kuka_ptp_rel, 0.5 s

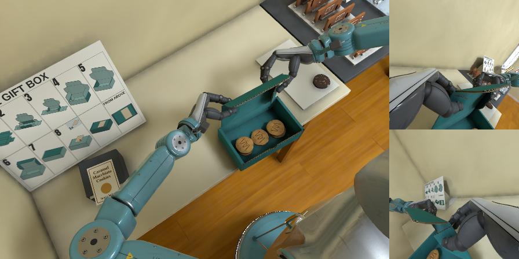R joints 102 52 -124 98 13 27 140, 486 -101 159, -37 84 -41, 92 38 -5, 28, tips 14 16 124, 21 58 126, 4 61 125. L joints 87 49 -103 107 135 -5 17, 486 32 158, -25 -88 -41, -97 25 5, 3, tips 14 -29 124, 22 -48 125, 4 -47 125. Torso joints 293. Base. Camera 162 284 900, 38 -16 -91, -50 -86 -6

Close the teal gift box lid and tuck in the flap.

R: PTP_REL {A1 -0.30, A2 -0.93, A3 0.27, A4 -1.21, A5 0.23, A6 0.33, A7 0.15}
R: GRIP(16.8)
R: SET_index({index_x 0.2, index_y -4.6, index_z 0.1})
R: SET_middle({middle_x 0.0, middle_y -7.7, middle_z 0.2})
L: GRIP(0.0)
L: SET_thumb({thumb_x 1.1, thumb_y -0.2, thumb_z -0.1})
L: SET_index({index_x -0.4, index_y 2.3, index_z -0.6})
L: SET_middle({middle_x 0.3, middle_y -1.2, middle_z 0.6})
